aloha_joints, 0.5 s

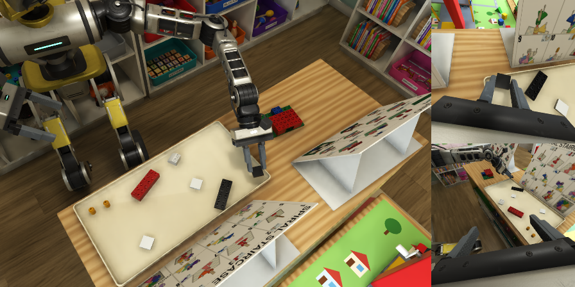R joints 56 33 -25 134 -98 88 -1, 363 -43 238, 31 76 -57, 95 -25 19, 110. L joints 65 66 -65 80 -102 44 1, 613 422 67, 71 -13 -69, -18 -98 -1, 31. Torso joints 268. Camera 973 78 902, -48 27 -83, 44 90 4
[1.138, 1.153, -1.130, 1.395, -1.774, 0.770, 0.025, 0.28, 0.970, 0.583, -0.429, 2.334, -1.707, 1.528, -0.019, 1.00, 0.268]

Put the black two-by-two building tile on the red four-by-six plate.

[1.155, 1.240, -1.131, 1.570, -2.141, 0.918, 0.621, 0.00, 0.971, 0.583, -0.429, 2.334, -1.707, 1.528, -0.019, 1.00, 0.268]
